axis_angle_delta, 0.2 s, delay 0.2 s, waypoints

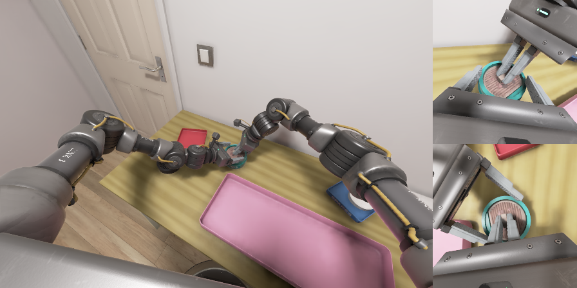R 624 9 69, 3 45 -89, 100 -6 0, 11. L 618 17 72, 60 -69 -41, -75 -66 0, 94. Base. Camera 127 14 656, 66 12 -74, 17 -98 0

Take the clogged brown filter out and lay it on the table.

right position: 0.0 0.0 0.8; rotation: -0.10 0.96 -0.27 0.1; gripper: 0.6
left position: -0.1 0.1 -1.1; rotation: 0.42 0.90 0.12 1.0
base: 0.0 0.0 0.0
